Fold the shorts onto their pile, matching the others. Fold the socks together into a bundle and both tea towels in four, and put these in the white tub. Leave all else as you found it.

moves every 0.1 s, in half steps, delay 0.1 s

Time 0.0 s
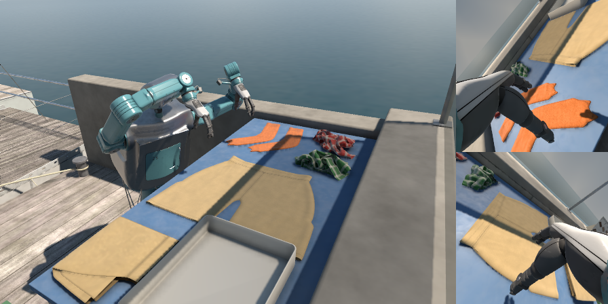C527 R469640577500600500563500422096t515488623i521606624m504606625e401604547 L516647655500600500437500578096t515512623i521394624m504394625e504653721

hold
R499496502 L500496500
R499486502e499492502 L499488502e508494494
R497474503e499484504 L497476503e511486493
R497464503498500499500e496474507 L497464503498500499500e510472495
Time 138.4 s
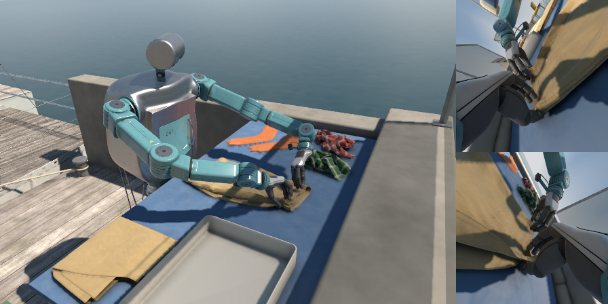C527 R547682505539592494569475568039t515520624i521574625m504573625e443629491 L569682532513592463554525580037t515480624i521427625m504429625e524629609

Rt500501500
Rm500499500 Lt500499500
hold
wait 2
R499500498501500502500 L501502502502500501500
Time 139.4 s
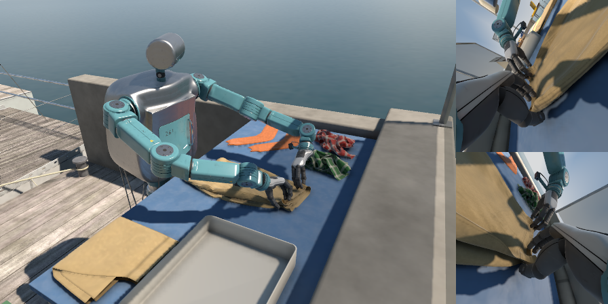C527 R545682503534594496571477567038t515520624i521573626m504573625e444629492 L570683534512593465554524581038t515480624i521427625m504426625e524627607

R482500476507502512500 L512502524506500502500
R476502468507500512500 L517502534
R474500463507500511500 L520500537
R474498469507500506500e488492484 L519498533e512502524
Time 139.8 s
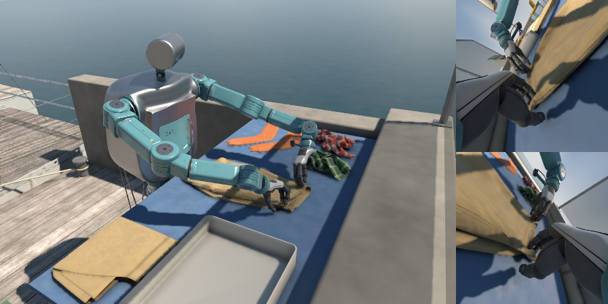C527 R541682498526597500573480565038t515520624i521573626m504573625e444628492 L573683540512594468553522582038t515480624i521427625m504426625e524626607

R474492475503500503500e482488478 L512492522e515508534
R476480482 L505480518e520520558
R475468486 L499468518e519520570
R475460493 L494458521
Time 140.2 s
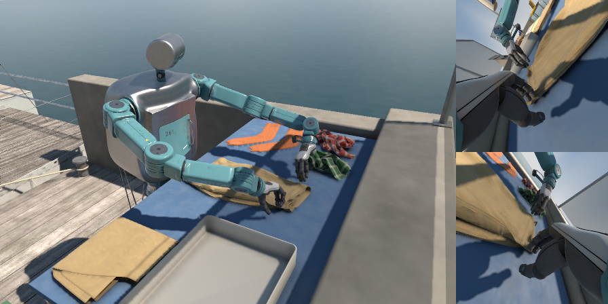C527 R535679493524597502574481565038t515520624i521573626m504573625e439625485 L575679545512594468554521582038t515480624i521427625m504426625e529629619

R475452494 L488452519
R474450496 L484452518
R472452496 L484452520500500500500
R472458496 L483458522
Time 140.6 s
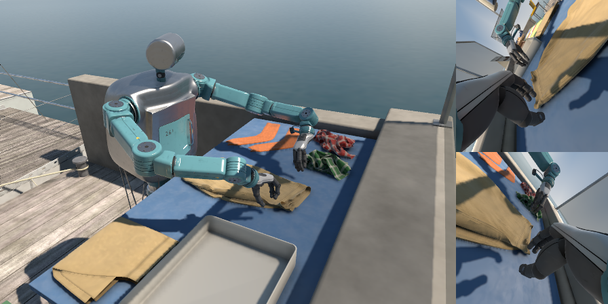C527 R530670492524597502574481565038t515520624i521573626m504573625e433621480 L572670549512594468553521582038t515480624i521427625m504426625e531629629

R471464498 L482464524
R471470498501500504500 L484470525503496503500
R470476497500500506500 L488476526505492504500
R468480497500500506500 L488478528507490504500
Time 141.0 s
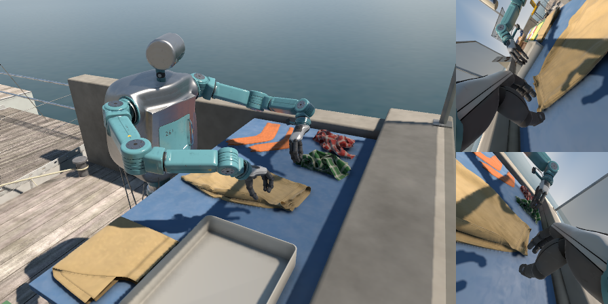C527 R523662491522598502574482565038t515520624i521573626m504573625e426615475 L569662555512595470551520584038t515480624i521427625m504426625e533628641

R467482498500500506500 L487480530509492505500
R467480498500500506500 L487480530508492507500
R467480498500500506500e474476488 L486480531507490506500
R465482500500500506500 L486482533507490504500
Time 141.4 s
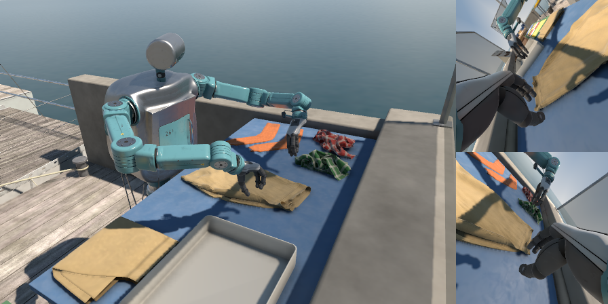C527 R516658490517598502575486565038t515520624i521573626m504573625e420612472 L566658561510597477544517588038t515480624i521427625m504426625e533626648

R462480501500500506500 L485482535507492504500
R461482503500500506500 L483482535509492505500
R461484503498500506500 L483484537508490507500
R460486503500500508500 L484484539507490506500
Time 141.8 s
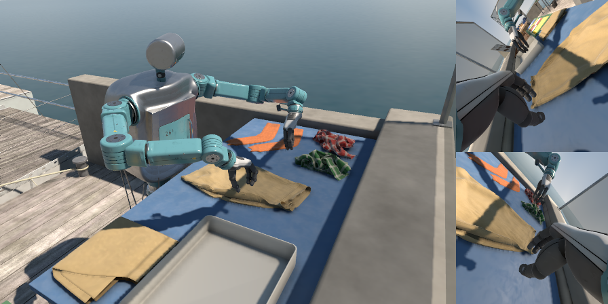C527 R509654491514599501576488564038t515520624i521573626m504573625e415609470 L563654568509598482538513592038t515480624i521427625m504426625e532625654

R459484504500500508500 L484486541507490504500e494484542
R458486506500500506500 L484486541509492505500e494480540
R457488506500500506500 L483486543509492505500
R457490506500500506500 L482490545508490507500
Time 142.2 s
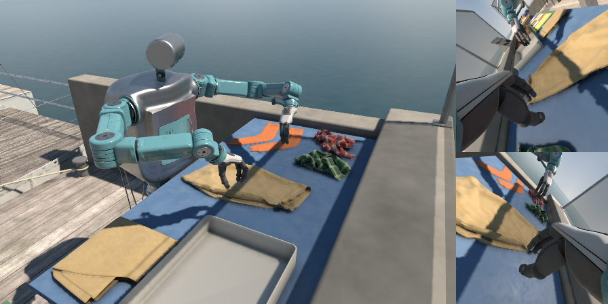C527 R499651492509600501576493564038t515520624i521573626m504573625e409607469 L559651577506599488531509595038t515480624i521427625m504426625e531622663

R456488508500500506500 L482490545507490506500
R453490509500500506500 L482492547507490504500
R454492507500500506500e463484497 L481492549509492505500
R458496508500500506500e465488498 L482494545509492505500
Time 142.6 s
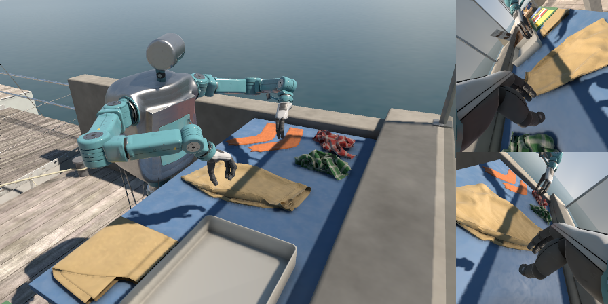C527 R490649493505600501576496564038t515520624i521573626m504573625e401605467 L555650587504600494524505597038t515480624i521427625m504426625e529619672

R462498507500500506500 L484496539507492504500
R469498507 L486500533505494504500
R474498505499500504500 L489498528503496503500
R480500504 L492498521503496503500
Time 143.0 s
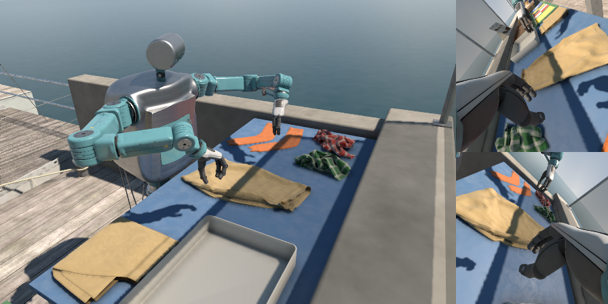C527 R482648495501600500577499564038t515520624i521573626m504573625e395604467 L551649595501600499519501598038t515480624i521427625m504426625e525617679

R486500504 L495500515
R493500502 L498502508
hold
R500500500 L500500500
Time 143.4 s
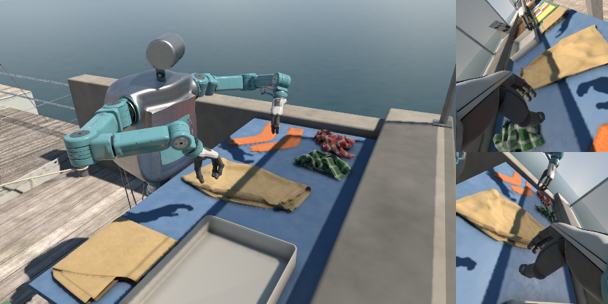C527 R479648495500600500577500564038t515520624i521573626m504573625e392604467 L550649598500600500517500598038t515480624i521427625m504426625e524616682

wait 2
R500500500499500502500
B497500500
B488498500
B475496500
B463494500
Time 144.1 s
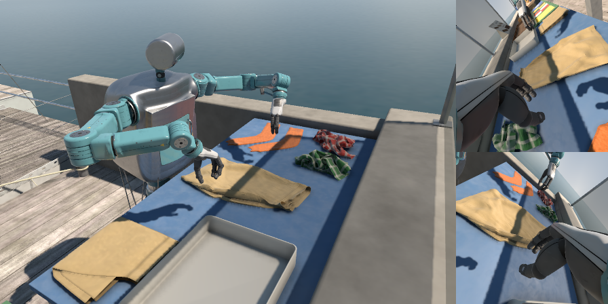C527 R478649496499600500577501564038t515520624i521573626m504573625e391604468 L549649599500600500517500598038t515480624i521427625m504426625e522616683

B453493500
B445492500
B440491500
B439491500
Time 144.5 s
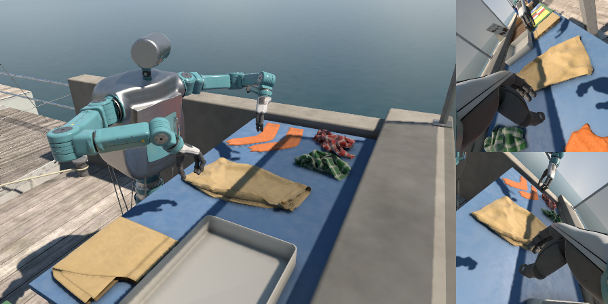C527 R456648506499600500577501564038t515520624i521573626m504573625e366604479 L528649609500600500517500598038t515480624i521427625m504426625e498616694

B440491500
B444491501
B451492501
B461494500
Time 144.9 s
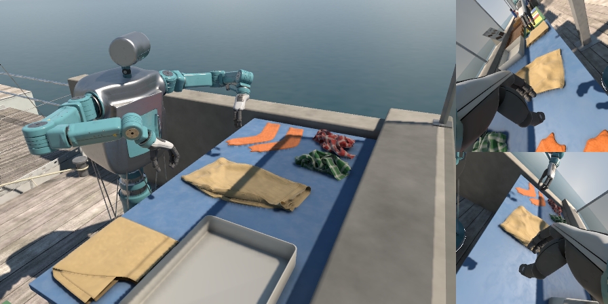C527 R432648518500600500577500564038t515520624i521573626m504573625e344604490 L504649621500600500517500599038t515480624i521427625m504426625e475616705

B473496500
B485498500
L502502499
hold
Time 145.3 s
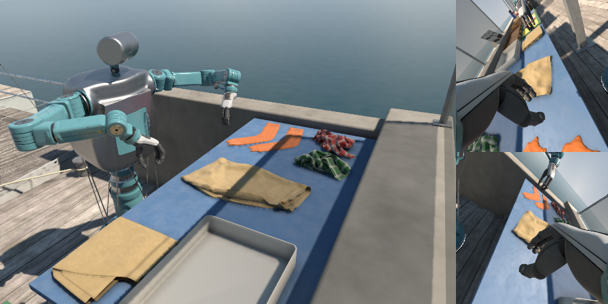C527 R423648522500600500577500564038t515520624i521573626m504573625e336604494 L494649625500600500517500599038t515480624i521427625m504426625e467616709

hold
hold
hold
hold
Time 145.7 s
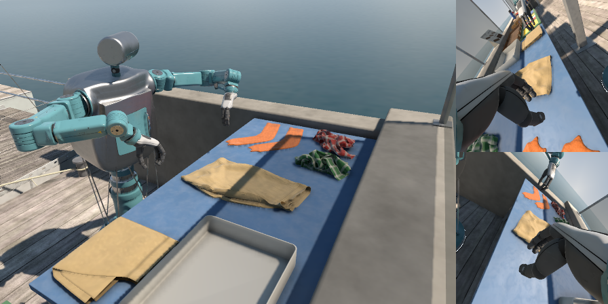C527 R423648522500600500577500564038t515520624i521573626m504573625e337604494 L494649625500600500517500599038t515480624i521427625m504426625e468616709

hold
L495500494500498500500t500503500i500497500m500497500
L491500487500496500500
L487502480500494500500m500498500
L485504473500494500500
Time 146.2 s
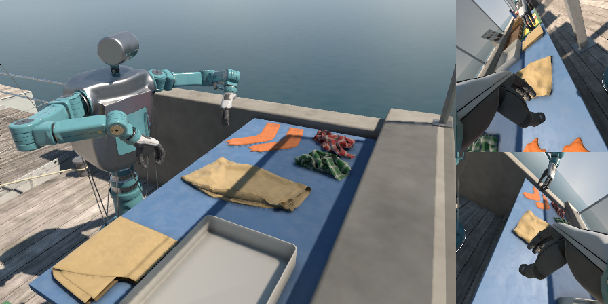C527 R423648522500600500577501564038t515520624i521573626m504573625e337604494 L493649623500600500515500599043t515482624i521424625m504424625e468616708

L481504465500492500500
L477504460500488500500
L472508454500486500500
L467510448498484499500
